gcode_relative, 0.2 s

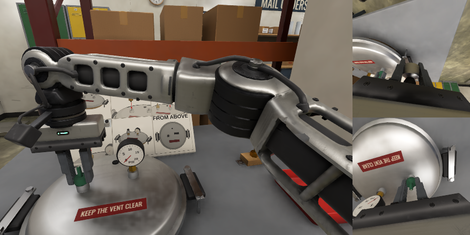R 454 84 102, 0 0 -100, 8 100 0, 21. L 361 265 120, 44 -24 -87, 48 88 0, 33. Base. Head -15 21. Camera 130 -25 333, 90 -25 -35, -27 -96 0

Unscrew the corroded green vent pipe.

T1 G91 G1 X0.0 Y0.0 Z0.0 A0.0 B0.0 C22.1 S0.0
T2 G91 G1 X0.0 Y0.0 Z0.0 A0.0 B0.0 C0.0 S0.0
